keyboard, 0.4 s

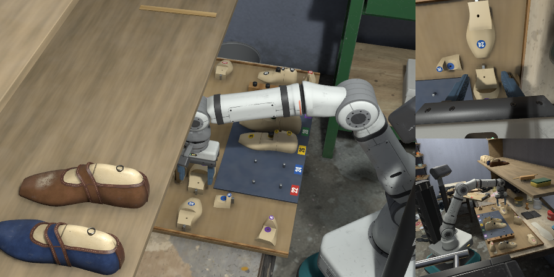R -24 1224 1111, 0 100 0, -97 0 23, 64. Base. Camera 1293, 0 70 72, 100 0 0

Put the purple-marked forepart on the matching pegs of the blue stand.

> f40 w1
